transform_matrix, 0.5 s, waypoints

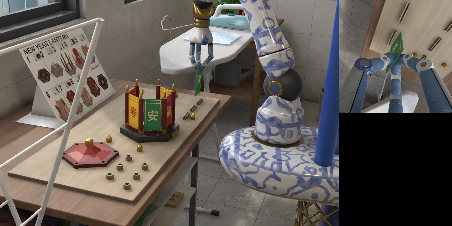R 343 -364 165, 1 0 -100, 97 -26 1, 1, tips 0 -10 147, 6 4 146, -7 5 146. Base. Camera 187 1442 671, 14 -92 -36, -99 -16 3
matrix: 0.262 0.965 0.008 0.343 0.965 -0.262 0.003 -0.364 0.005 0.007 -1.000 0.165; gripper: 0.001; thumb: 0.000 -0.010 0.147; index: 0.006 0.004 0.146; middle: -0.007 0.005 0.146
base: 0.000 0.000 0.000

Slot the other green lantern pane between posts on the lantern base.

matrix: 0.734 0.679 0.001 0.419 0.679 -0.734 0.024 -0.226 0.017 -0.017 -1.000 0.263; gripper: 0.000; thumb: 0.000 -0.003 0.143; index: -0.002 0.000 0.142; middle: -0.001 0.001 0.142
